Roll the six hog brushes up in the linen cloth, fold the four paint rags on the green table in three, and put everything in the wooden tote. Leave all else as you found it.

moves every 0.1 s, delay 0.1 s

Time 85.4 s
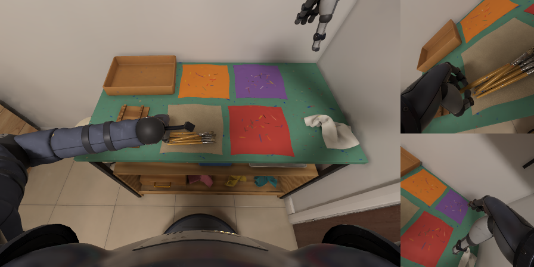C558 R563557358500600500500500600096t515488623i521606624m504606625r487607622l472604602e615556294 L467643336500600500511500401001t517466606i519443607m506455564r490458557l479459552e393589290 E500558

L527502503500499500500
L526503502e524506512
L521506502e521505509
L517509502e517507505
L512512500e512507502
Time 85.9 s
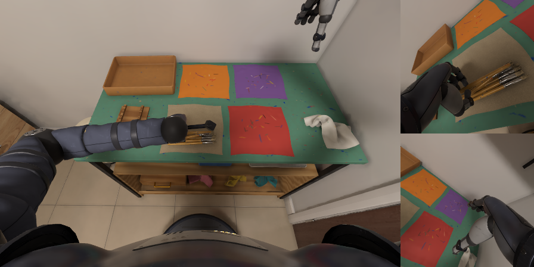C558 R563558358500600500500500600096t515488623i521606624m504606625r487607622l472604602e615557293 L482645338500600500513500401001t517466606i519443607m506455564r490458557l479459552e406594297 E500558

L508513500
L505511500
L504507500
L502504500
hold
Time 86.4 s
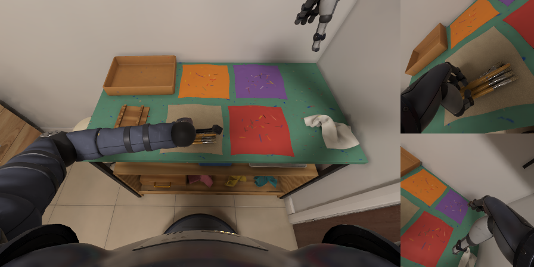C558 R563557358500600500500500600096t515488623i521606624m504606625r487607622l472604602e615557293 L487651338500600500513500401001t517466606i519443607m506455564r490458557l479459552e411597297 E500558

hold
hold
Lt500498500i500502500
Lt501500500i500501500
Lt500502500i500499500
Lt500503501i500497499
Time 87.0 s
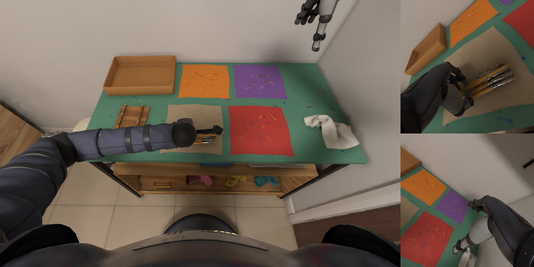C558 R563557358500600500500500600096t515488623i521606624m504606625r487607622l472604602e615557294 L487651338500600500513500401002t517466606i518443608m506455564r490458557l479459552e411597297 E500558

Lt500505501i500496499
Lt499507500i499492500m500501503r500500502l500500502
Lt500504499m500501506l500500503
Lm500500506r500502506l500501503
Lm500500506r500501504l500500503
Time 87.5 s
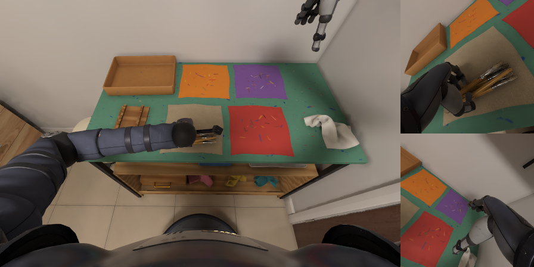C558 R563557358500600500500500600096t515488623i521606624m504606625r487607622l472604602e615557294 L487651338500600500513500401012t517473606i518435607m506456567r490458559l478459554e411597297 E500558

Lm500500505r500500504
Lr500500502l500500502
Lr500500502
Lr500500502
Lr500500502l500500501
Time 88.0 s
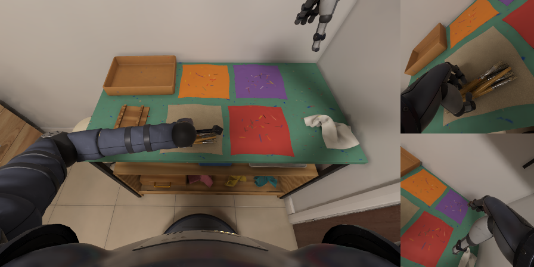C558 R563557358500600500500500600096t515488623i521606624m504606625r487607622l472604602e615557294 L487651338500600500513500401013t518473606i518434607m506456574r490459564l478460557e411597297 E500558

hold
L499499500
L499490500l501501501
L498480499
L493473498500502500500
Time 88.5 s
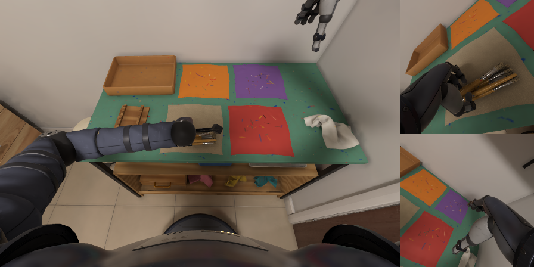C558 R563558358500600500500500600096t515488623i521606624m504606625r487607622l472604602e615557293 L487648338500600500513500401013t518473606i518434607m506456574r490459566l478460559e410597297 E500558

L487471496500504500500e482483502
L479475494500505500500
L473481493500505500500
L472487493500504500500
L474492494500503500500
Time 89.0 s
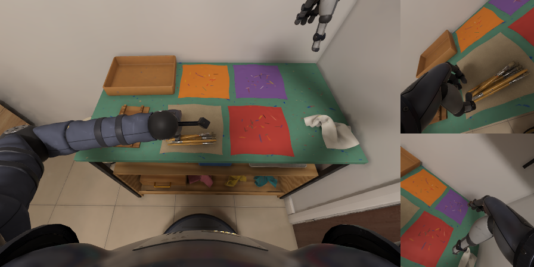C558 R563558358500600500500500600096t515488623i521606624m504606625r487607622l472604602e615557293 L478636336500600500506500400013t518473606i518434607m506456574r490459566l479460559e399589296 E500558

L478496495500503500500
L483499496
L490500497499501500500
hold
hold
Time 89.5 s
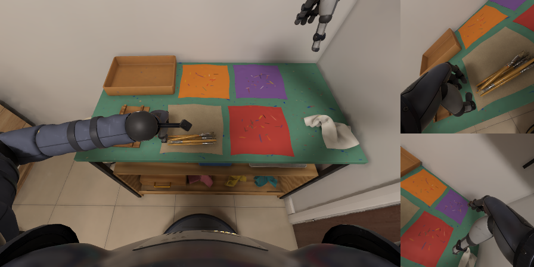C558 R563558358500600500500500600096t515488623i521606624m504606625r487607622l472604602e615557294 L467634333500600500502500400013t518473606i518434607m506456574r490459566l479460559e389585289 E500558

hold
Lt500500501i500499502
Lt500505508i498492510
Lt501519517i497478517
Lt501528517i498470515
Lt498532509i500471506
Lt498522501
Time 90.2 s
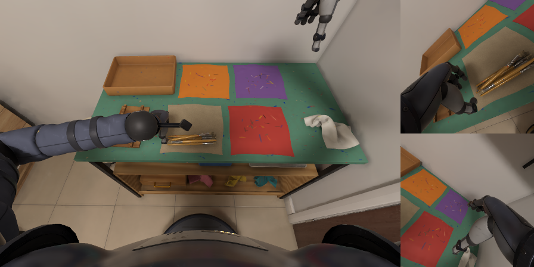C558 R563558358500600500500500600096t515488623i521606624m504606625r487607622l472604602e615557293 L467634333500600500502500400040t518489622i514412625m506456574r490459566l479460559e388585289 E500558

Lt497511499i500492498
Lt498505499
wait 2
Ri499500500m500495500r500499500
Ri497500500m500471496r500482501l500495503
Ri495500500m501446477r501452490l503467506
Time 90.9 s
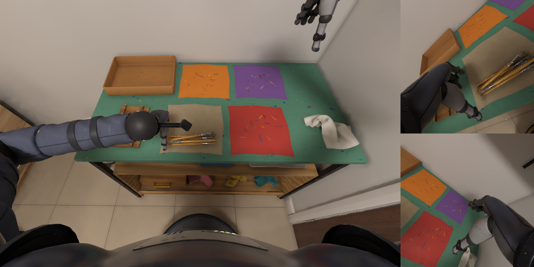C558 R563558358500600500500500600096t515488623i521606624m504605625r487607622l472604602e615557293 L467634333500600500502500400072t515512623i515394624m506456574r490459566l479460559e388585289 E500558

Ri495500500m502446460r502437461l507440489
Rm502467455r502454449l507441460
Rm501489470r502480458l502468454
Rm500499488r501497482l501494468
Rm500499496l501501491
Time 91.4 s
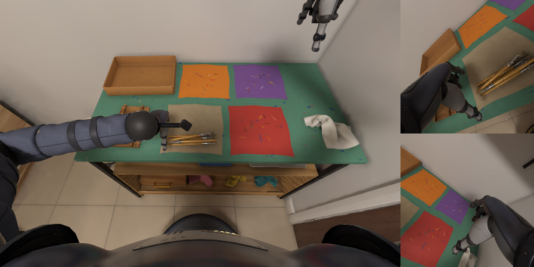C558 R563558358500600500500500600072t515488623i515605624m506544578r490540574l478537572e615557293 L467634333500600500502500400072t515512623i515394624m506456574r490459566l479460559e388585289 E500558

Rr500501495l501501496
R498502498t500505502i500489502r500501496 Lt500495502i500505502
R491509494t500512502i500483502 L498500500t500489502i500512502
R484517489t500511501i500484501l500500499 L497500500t500489501
R478523486t500512500i500489500 L497500499t500488500i500512500
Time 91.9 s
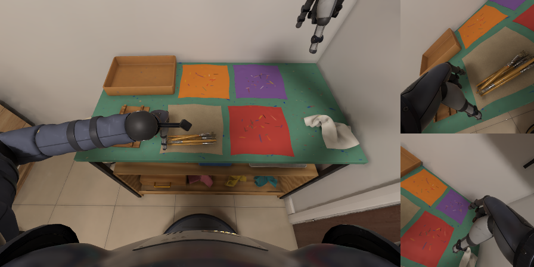C558 R562559357500600500500500600062t515493624i515596626m506543574r490540566l479540560e615557293 L467634333500600500502500400065t515508624i515399625m506456574r490459566l479460559e388585289 E500558

R475528484t500509500i500489500 L497500499500501500500i500510500
R475531483t500511500i500488500 L497501499i500511500
R475532483t500512500i500489500 L497501499t500497498i500511500
R475533483t500510500i500489500 L497501498t500490500i500511500
R476534484t500510500i500495500 L496502499500501500500t500488500i500511500
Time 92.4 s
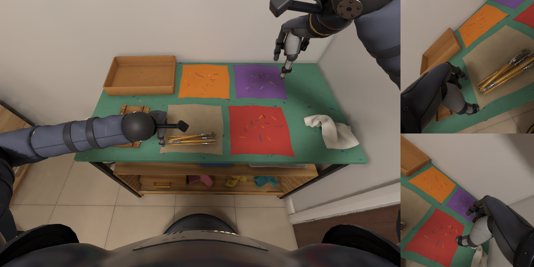C558 R550573349500600500500500600038t515508625i515578626m506543574r490540566l479539560e614565294 L465634333500600500501500400045t515496624i515416626m506456574r490459566l479460559e387584287 E500558

R477535485t500509500i500495500 L496502499t500489500i500505500
R477535486t500502500 L496502499t500490500i500506500
R478536486t500507499i501488498m500500499r500500498l500500499 L497503498t500491500
R480537487t500504500i500499500m500501500r500500499l500499500 L497503498500501500500t501497500i501508499
R481538488t500509498i500493498m500500499l500500499e491518499 L497503498t500501500i500502500e497497499
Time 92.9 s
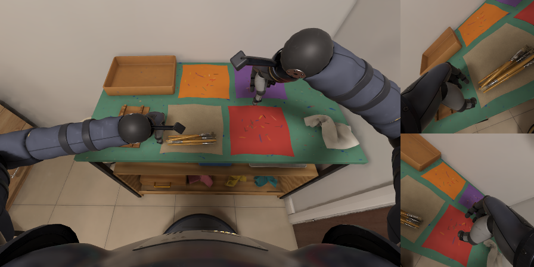C558 R536594340500600500500500600021t515520625i516568625m506543574r490540566l479539559e609576294 L463635332500600500500500400022t515480625i515429626m506456574r490459566l479460559e385584286 E500558

R481539488t500501500i499505501m500500501r500500501l500500501e492519498 L497503499t500498499i500503499
R482540489e490521497 L498503499500501500500t501487497i501511497m500500498r500500498l500500499
R483540490e489522496 L498504498t500496500i500499500m500500501r500501500l500501501
R484540491e490521495 L498506498t500500501m500500501
R486540492e490520493 L498507498500501500500r500500501
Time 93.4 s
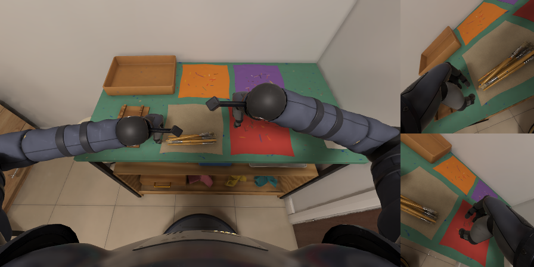C558 R526616333500600500500500600016t515525624i515568626m506543575r490540566l478539560e603587293 L462637331500600500498500400009t516471623i516438624m507456573r490460565l479461559e383583284 E500558

R487540493e491519492 L497509499
R489538494e492517492 L498511499
R491533495e494515493 L498511498
R493528496e494512494 L499509498500501500500
R495523497 L499508499
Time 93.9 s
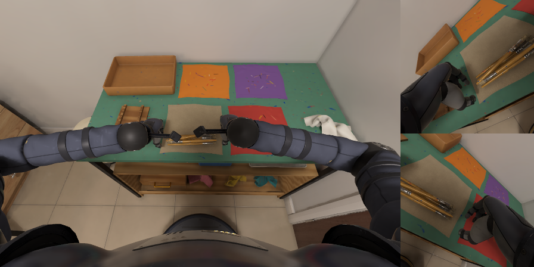C558 R519636330500600500500500600017t515524624i515569626m506543575r490540566l478539560e599597289 L461642330500600500497500400017t515476625i515431625m507456574r490460566l478461560e383585282 E500558

R497517498 L499506500
R498509499
hold
hold
R500504500 L500504499501500500500
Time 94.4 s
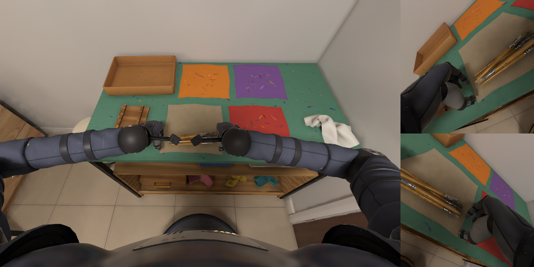C558 R517645329500600500500500600017t515524624i515569626m506543575r490540566l478539560e597600287 L460645330500600499496499400017t515476625i515431625m507456574r490460566l478461560e382585282 E500558

R500508500501500500500 L500508499
R500511499502500500500 L500512500501500500500
R500512499 L500512500502500500500
R501511500501500500500 L500511500502500500500
R500510500501500500500 L501510500
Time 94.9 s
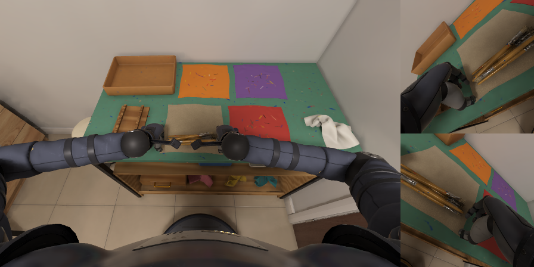C558 R517649329500600502500498600017t515524624i515569626m506543575r490540566l478539560e597602286 L460649330500600502496502400017t515476625i515431625m507456574r490460566l478461560e383588280 E500558

R500508500501500500500 L500508500501500500500
R500506500 L500506500
R500503500501500500500
L500502499
hold
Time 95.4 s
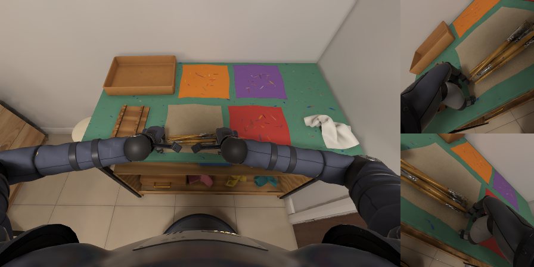C558 R517653329500600504500496600017t515524624i515569626m506543575r490540566l478539560e597603285 L461653331500600503496503400017t515476625i515431625m507456574r490460566l478461560e384589280 E500558

hold
Rt500504501i500495500 Lt500495500i499504500
Ri500494500 Lt500494500
Rt500505500i500494500 Li500505500
Rt500507500i500493500 Lt501493500i501505500
Rt501507499i501493499 Li501505500
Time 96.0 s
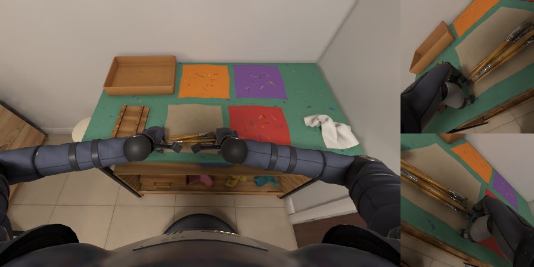C558 R517653329500600503500497600013t515526625i515564626m506543575r490540566l478539560e597603285 L461653330500600503496503400013t515473625i515435625m507456574r490460566l478461560e384589280 E500558

Rt501502499i501493499 Lt500492499i500505500
Ri501494500 Lt500491499i500505500
Lt500491499i500505500
Ri500496500 Lt501492499i501506500
Ri500494499 Lt501490499i501506500
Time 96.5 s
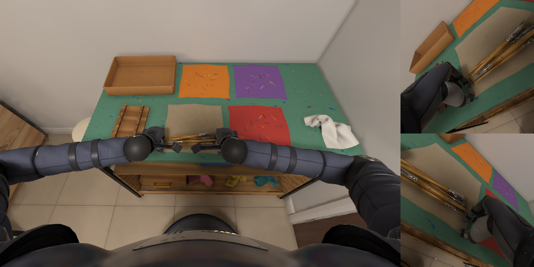C558 R517653329500600503500497600008t515526624i516555626m506543575r490540566l478539560e597604285 L461653330500600503496503400005t514470626i516442626m507456574r490460566l478461560e383589280 E500558

Ri501495499 Lt501491499i501506500
Ri501495499 Lt501491499i501506499
Rt501506499 Lt501490499i501506498
Rt501514497i501490496m500500497r500500498l501500498 Lt500490499
Rt500507500i500499500m500501500r499500500l501500500
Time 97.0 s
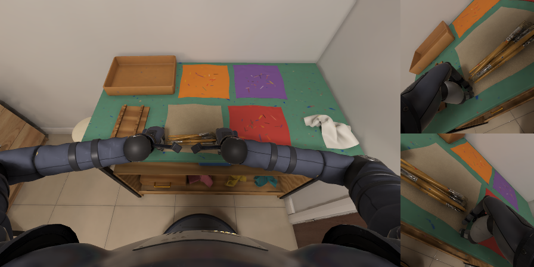C558 R517653329500600503500497600005t515526624i517549625m506543575r490540566l478539560e597604285 L461653330500600503496503400000t515464626i517450625m507456574r490460566l478461560e383589280 E500558

Rt501507499i501495498m500500499r500500499l500500499 Lt501490498i499500500
Rt501513497i502490496m500500498r500500498l500500498 Lt502486495i501506498m500500499r500500499l500499499
Rt502521493i503482491m500500497r500500497 Lt503479492i503515494m500500497r500500497l501500497
Ri503484491m500500497r500500497l501501497 Lt503475489i504521490
Rm500500497r500500497 Lm500500497r500500497l501499497
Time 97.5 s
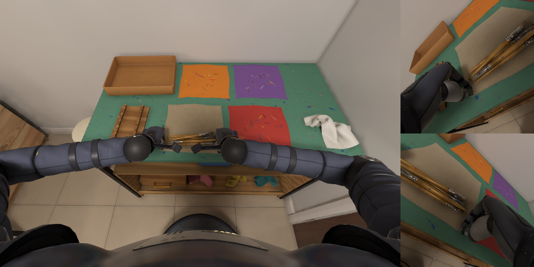C558 R517653329500600503500497600000t515532624i518541622m506544572r490540564l479539558e597604285 L461653330500600503496503400000t514459625i517450625m507456573r490460565l478461559e383589280 E500558

Rt503520493m500500497r500500497l501501498 Lm500500497r500500497l501499497
Rt503521493m500500497r500500497l500500498 Lm500500497
Rm500500497r500500497l500500498 Lm500500497r500500497l500500498
R501501501m500500497l500500498 Lm500500497r500500497l500500498
R501498501m500500497r500501498l500501498 L499499501m500500497l500500498
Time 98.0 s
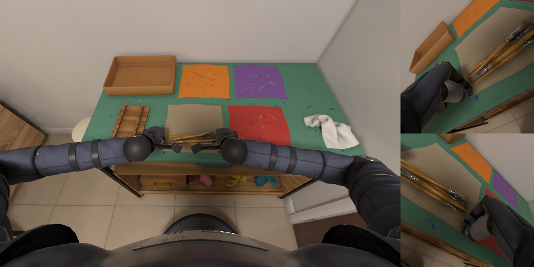C558 R517653329500600503500497600000t514533624i519541622m506544567r490540559l479540554e597604285 L461653330500600503496503400000t514459625i517451625m507456568r490460560l479460554e384590280 E500558

R501495502m500500497r500501498l500501498 L499495501m500500497r500499497l500499498
R500492501m500501498l500501498 L500492501m500500497l500499498
R500492499r500501499e501495504 L500492500
R500493499m500501499 L500493500m500499498r499499499l500499499
R500494500i502488494r500501499 L500494500l500499499
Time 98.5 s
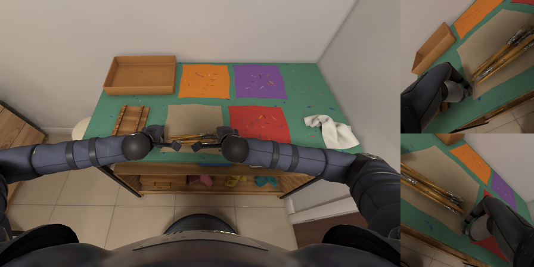C558 R517650329500600504500496600000t513534624i518542622m506545563r490541557l478541551e597602285 L460650330500600503496503400000t513458625i517451625m507456564r490459557l479459552e383589280 E500558

Rt503511496i501496498m500501498r500501498l500501498 Lt504483494i502514495m500499500r499498500l500499500
Rt502502499i500504501m500501497 Lm500500501l500500501
R500500500t501500499i499505501m500500501r499501500l500500501 Lr500499501
Ri499505501m500499504r499500503l501499503 Lt503488496i502509497m500500498r500499498l500500499
Rm500499505r500500504l501498504 Lt502495498i501502499m500500499r500499499
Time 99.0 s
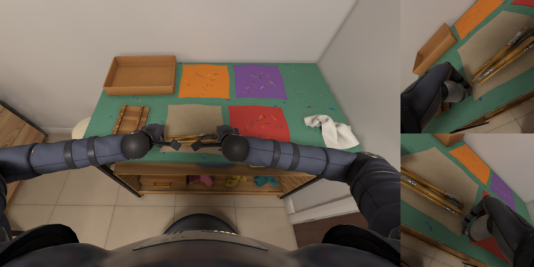C558 R517649329500600504500496600000t514534623i518546624m506545562r490542555l478542550e597602286 L460649330500600503496503400000t513459625i517450625m507455564r490457557l478458552e383588280 E500558

Rt501504499i501498499m500499504r500499504 Lt502497498i501501499m500501502r500501501l501501501
Rt502512497i502489496r500499502 Lt501498499i500499500m500501506r500502505l501502504
Rt502518494i503483492m501500500r500500499l500500499 Lt501498499i499497501m500501508r500502507l501502506
Rt502513496i501487494m500500497r500501497l500501498 Li499497501m500500507r500501506l501501505
Rt500496502i496507502m500499508r500499507l500499506 Li500498500m500500505r500501504l500501504
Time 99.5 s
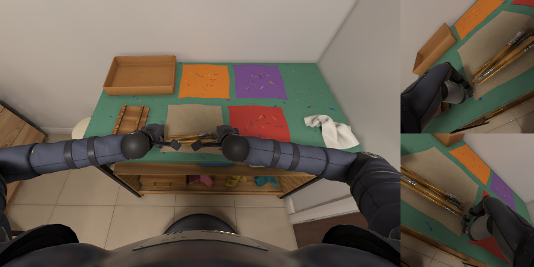C558 R517649329500600504500496600000t514538622i521545624m506544567r490541559l478540554e597602286 L460649330500600503496503400000t514461625i518450625m507456568r490459560l478460555e383588280 E500558

Rt502494502i499512503m500499508 L500499500t501493498i501504499m500500502
R500496499499498500500t502486501i498524502 L500496499499502500500t501498499i500500499l500500501
R500491497498495500500i499521501m500501503r500500502 L500491497498503500500t501509500i499490501m500500501r500500501l501500501
R499489495498493500500 L501489493498505500500t501517500i499488499m500500502r500500502e495490501
R498489493498491500500l501500500 L503488490498507500500t501516500i498481501e494489501
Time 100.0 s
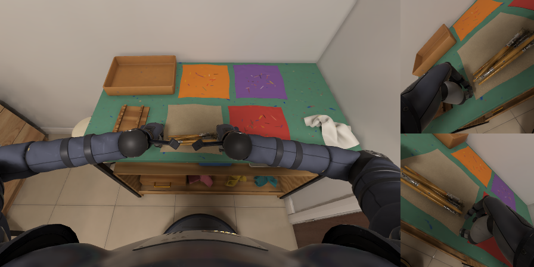C558 R517647328500600502496498600013t514526624i516565626m507543574r490540566l478539559e598601286 L460647330500600502494502400000t514461624i517448626m507456573r490460564l478461558e382587280 E500558

R496490490498491500500i499501500 L506489489499507500500t500510500i498484500l500500501
R493491489499493500500 L508492487499507500500i499492499
R492493489500494500500t500501501 L510494488500506500500
R492496491500495500500t501501501 L510496490500505500500i500501499
R495498495 L507498494
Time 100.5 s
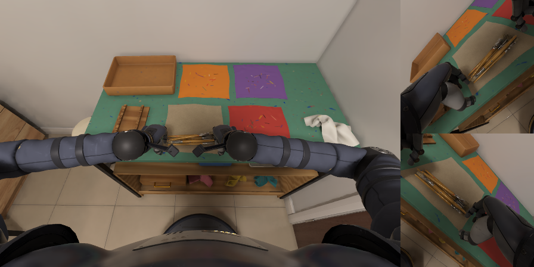C558 R514641323500600500481500598019t514523624i515571626m506544574r490540566l479539559e600598287 L465641323500600500481500402018t515476624i516430625m507456574r490460566l479461560e381584281 E500558

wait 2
R500500500 Lt500499500
hold
Lt500503501i500495501m499500503
Lt500513502i500486502m499496520r500503509l500500502
Lt500526501i502474501m497475542r499495534l501501522
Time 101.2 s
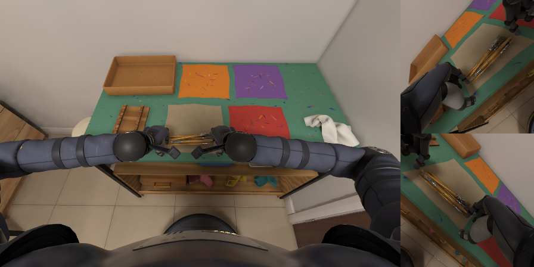C558 R513641322500600500479500598018t515524625i515571626m506544574r490540566l479539559e599598288 L466641322500600500479500402020t515478625i515428626m506457576r490460566l479461560e381584281 E500558

Lt501528499i503473499m497451546r496464554l498480545
Lt500525496i505478496m499443530r498439546l492446543
Lt500514497m501464510r498443522l492439523
Li503494498m501481500r501468502l494454499
Lm500492500r500484497l500482494
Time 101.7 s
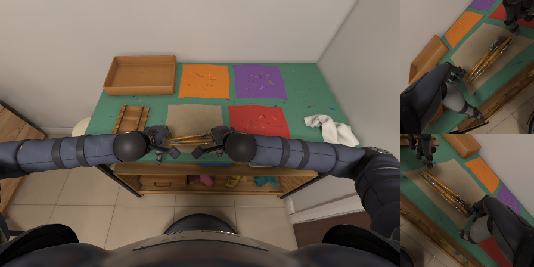C558 R513641322500600500480500598018t515524625i515571626m506544574r490540566l479539559e599598288 L466641322500600500479500402096t515511623i520398625m504400626r487404624l472408608e381584281 E500558

Lm500494500l501492496
Ri500501500
Rt500493501i500509501m499500507r500499504l500499501
Rt500480501i502520501m498512532r500499521l501497511
Rt500472500i503530499m497541548r497522548l499507535
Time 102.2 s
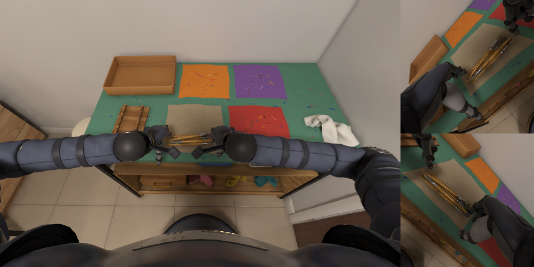C558 R513641322500600500480500598020t515523625i515573626m506544576r490540567l479539560e599598288 L466641322500600500479500402096t515512623i521398625m504393626r487394621l472397603e381584281 E500558

Rt500471498i502526497m498554541r496559551l495538547
Rt500481497i504515497m499547520r496561534l491563532
Ri504506498m500528503r500542509l491556510
Rm501514500r501517498l498530496
Ri501503499r501510498l501512495
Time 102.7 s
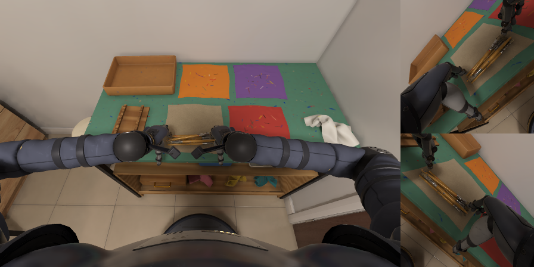C558 R513641322500600500479500598096t515489623i521602625m504602626r487599623l470597606e599598288 L466641322500600500479500402096t515512623i521398625m504393626r487393621l472397603e381584281 E500558

Rt500507501i500499500m500496500r500499499l502495502 Lt500497501i500501500m500504500r500504500l500503502
R500501499t500516501i500490500m500489499r500489500l501491504 L500501499t500489502i500510500m500512500r500513500l500509505
R499503498t500516501m500489500l500492504 L500503498r500513500
R499505497501500500500t500513500i500493499m500488500r500488500l500493503 L501505497501500500500t500487501i500507499m500511500r500513500l500509504
R499505497t500505500i500492499m500488500r500495500l500493502 L501505496t500490500i500508499m500511500r500506500l500508503
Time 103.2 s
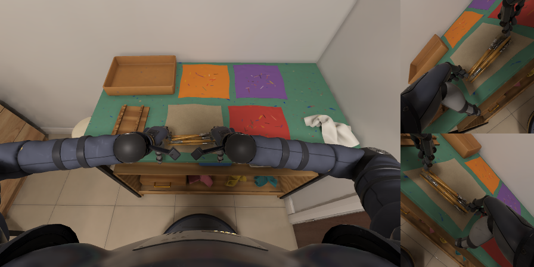C558 R513642321500600500479500598075t515504624i521592626m504595625r487593622l472594608e599599287 L466642321500600500479500402081t515502625i521408626m504404626r487406621l472405607e381584281 E500558

R499505497t500505500i500499500m500499500r500496500l500497501 L501505496t500491500i500504500m500510500r500506500l500507502
R499505498501500500500t501515499i500493500m500498500r500496500l500498500 L501505497t500494499i500504500m500505500r500505500
R499504498t500502500i500496500m500497500l500499500 L501504498501500499500t500498500i500503500m500503500
R499503498t500509500i500493500 L501503498t500498500
Rt499494500i500499500 Lt500496500i500503500m500503500
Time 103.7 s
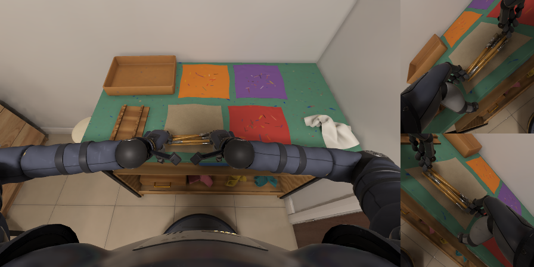C558 R512644320500600501480499598056t516516624i521585626m504588625r487586622l472588609e599600286 L466644320500600501479501402063t515492625i521414625m504414626r487414621l472413609e381586279 E500558

Lt500499500i500501500m500501500
Rt500494500 Lt500496500i500503500m500502500
Lt500501500i500499500m500499500
Li500499500
R500502500 L500502500
R500504500 L500504500
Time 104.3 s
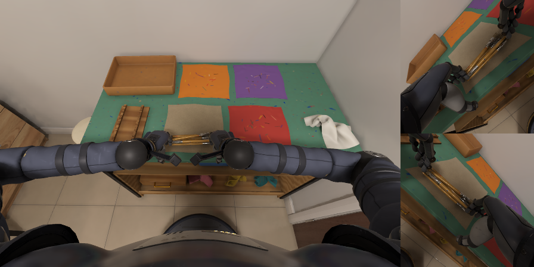C558 R512645320500600502480499598060t515510624i521584626m504584625r487585622l472587609e598601286 L466645320501600502479502402058t515489625i521416625m504416626r487415621l472413609e381587279 E500558

R500506500 L500506500
R500507500 L500507500
R500508500 L500508500
R501508501e501499500 L500508500
R500508501 L500508501
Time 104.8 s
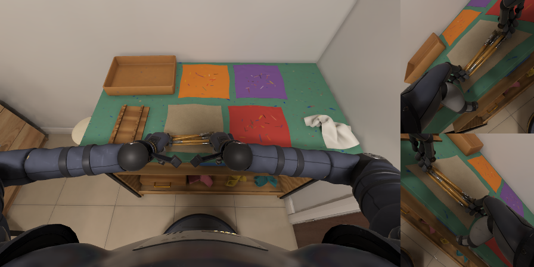C558 R512648320500600501479499598060t515510624i521584626m504584625r487585622l472587609e598602285 L466648320501600502479502402059t515490625i521416625m504415626r487415621l472413609e382588279 E500558

R500508502 L500508502
R500507503 L500507504
R500505505 L500505506
R500502507 L500502507
R500501508 L500500508e502496506
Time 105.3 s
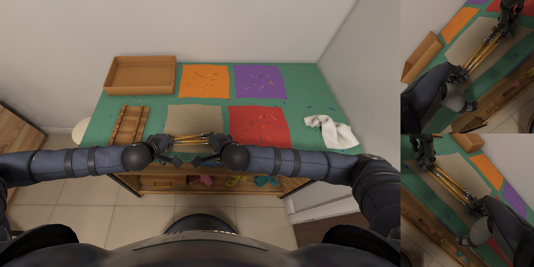C558 R512652321500600502479499598060t515510624i521584626m504584625r487585622l472587609e598602285 L466652321501600501479502402060t515490625i521416625m504415626r487415621l472413609e383589279 E500558

R500500508 L500500509
R500500508 L500500509
R500500507 L500500508
R500500507 L500500508
R500500507m500501500 L500500508
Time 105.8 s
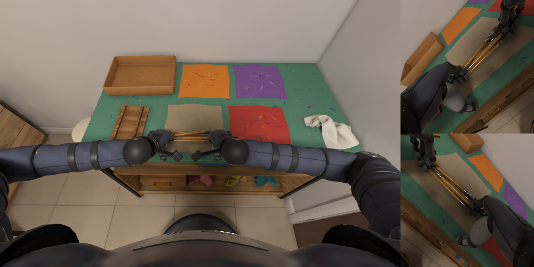C558 R512652326500600502480498598059t515510624i521584626m504584625r487585622l472587609e598601286 L466652326501600502479502402059t515490625i521416625m504416626r487415621l472413609e384588281 E500558

R500500507 L500500508
R500500507 L500500509m499500499
R500500507 L500500509
R500500507 L500500508
R500500506 L499500507
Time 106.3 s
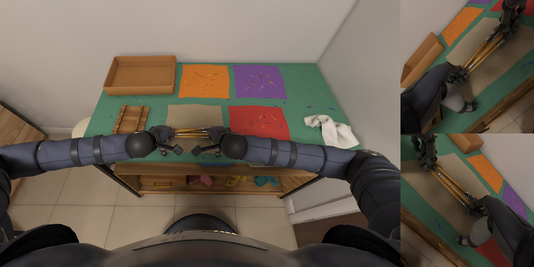C558 R512652330500600502480498598060t515509624i521584626m504585625r487585622l472587609e597601287 L466652331501600501479502402059t515490625i521416625m504416625r487415621l472413609e385588282 E500558

R500500505 L499499506m501500501
R500500504 L500499506
R500500504 L501500505
R500500503 L500501503
L500500502
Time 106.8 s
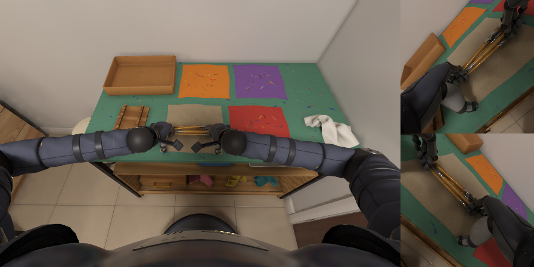C558 R512652333500600501480499598060t515509624i521584626m504585625r487585622l472587609e597600288 L466652334501600502479502402059t515490625i521416625m504416626r487415621l472413609e385587284 E500558

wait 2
R500500500
hold
R500500501 L500501500
R500501502 L500502501
R500502502 L500502502
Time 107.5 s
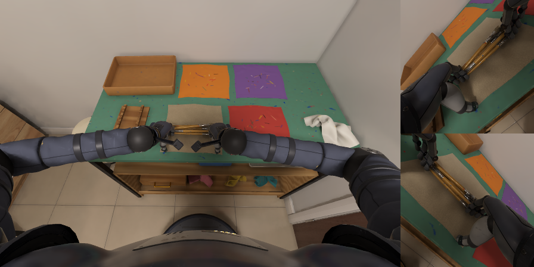C558 R512652333500600502480498598060t515509624i521584626m504585625r487585622l472587609e596600288 L466652335501600502479502402059t515490625i521416625m504416626r487415621l472413609e385588284 E500558

R500503502501500500500m500500501 L500502502m499499500
hold
hold
L500501500501500500500
Rt500508500i500493500m500492499r500493500l500493500 Lt500493500i500507500m500508500r500508500l500507500
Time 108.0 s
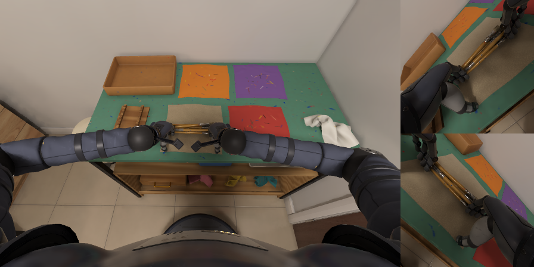C558 R512653334500600503479497598061t515508624i521584626m504584626r487585622l472587609e596601288 L466653336501600502479502402061t515491625i521416625m504416626r487415621l472413609e386588284 E500558

Rt500513500i500488500m500487499r500488500l500489500 Lt500489500i500512500m501512500r500512500l500512500
Ri500488500m500487499r500488500l500489500 Li500512500m501512500r500512500l500511500
Rt500503500i500499500m500499500r500494500l500495500 Lt501490500i500505500m500506500r500505500l500509500
Rt501513498i500495499m500498499r500495500l500495500 L499502502t501489500i500505500m500505500r500505500l500504500
Rt501503500i500497500m500499500r500494500l500495500 Lt501497499i500502499m500501499r500507500l500506500
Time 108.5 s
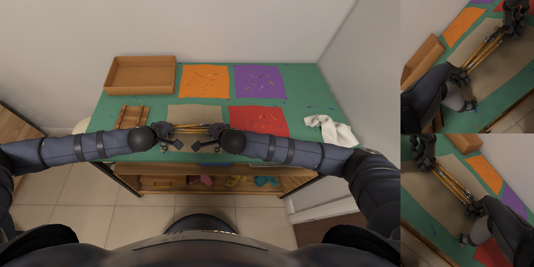C558 R512653334500600502479498598045t515514625i521574626m504573625r487573622l472575610e596601289 L466653335501600502479502402043t514486625i521427626m504428626r487427621l472427610e386588284 E500558

Rt501515498i500489498m500494499r500494500l500494500 Lt501486498i500508499m500504499r500507500l500505500
Rt500504500i500498500m500497500r500499500l500499500 Lt501493499i500503500r500504500l500503500
Rt500505500 Lt501481497i500508499m500505499r500503500l501503500
Rt501508499i500497500m500499500r500497500l500496500 Lt500499500i500498500m500499500r500497500l501497500
Rt500501501i500501501m500500501r500501500l500501500 Lt501489498i500504499m500502500r500503500l500504500
